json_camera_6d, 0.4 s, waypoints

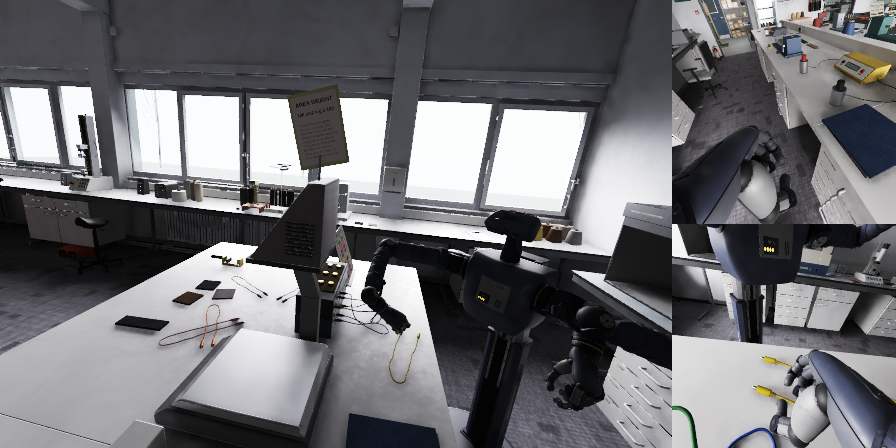R 264 445 1210, 15 77 62, 89 17 -43, 10, tips 18 29 106, 18 65 108, 6 44 74, -10 40 66, -21 39 60. L 524 422 684, -51 77 37, 18 -33 93, 7, tips 17 -31 106, 18 -63 108, 7 -44 74, -10 -40 66, -21 -39 60. Base. Camera 761, 7 -97 -25
{"right": {"position": [0.264, 0.445, 1.210], "rotation": [0.437, -0.620, 0.652, 0.887, 0.173, -0.429], "gripper": 0.010, "thumb": [0.018, 0.029, 0.106], "index": [0.018, 0.065, 0.108], "middle": [0.006, 0.044, 0.074], "ring": [-0.010, 0.040, 0.066], "little": [-0.021, 0.039, 0.060]}, "left": {"position": [0.524, 0.422, 0.684], "rotation": [-0.841, -0.541, -0.027, 0.181, -0.328, 0.927], "gripper": 0.007, "thumb": [0.017, -0.031, 0.106], "index": [0.018, -0.063, 0.108], "middle": [0.007, -0.044, 0.074], "ring": [-0.010, -0.040, 0.066], "little": [-0.021, -0.039, 0.060]}, "base": [0.000, 0.000, 0.000]}

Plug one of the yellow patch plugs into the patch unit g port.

{"right": {"position": [0.286, 0.487, 1.240], "rotation": [0.416, -0.624, 0.662, 0.899, 0.169, -0.405], "gripper": 0.011, "thumb": [0.018, 0.029, 0.106], "index": [0.018, 0.066, 0.107], "middle": [0.006, 0.044, 0.074], "ring": [-0.010, 0.040, 0.066], "little": [-0.021, 0.039, 0.059]}, "left": {"position": [0.523, 0.422, 0.684], "rotation": [-0.841, -0.540, -0.026, 0.181, -0.328, 0.927], "gripper": 0.008, "thumb": [0.017, -0.031, 0.106], "index": [0.017, -0.063, 0.108], "middle": [0.007, -0.044, 0.074], "ring": [-0.010, -0.040, 0.066], "little": [-0.021, -0.039, 0.060]}, "base": [0.000, 0.000, 0.000]}
